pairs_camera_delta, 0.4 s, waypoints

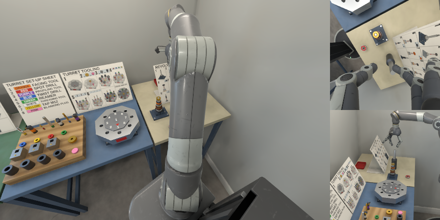R 50 -219 785, 0 69 73, 7 -72 69, 40, tips 0 -33 176, 30 116 165, 0 30 178, -30 123 159. Base. Head -37 46. Camera 1584, 0 -69 -73

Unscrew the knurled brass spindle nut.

position x=-27 y=+33 z=+15 rotation rx=+0.0 ry=+27.8 rz=+29.1 grip=+1 thumb thumb_x=+0 thumb_y=+0 thumb_z=+0 index index_x=+0 index_y=+5 index_z=-4 middle middle_x=+0 middle_y=+0 middle_z=+0 ring ring_x=+0 ring_y=+2 ring_z=-2
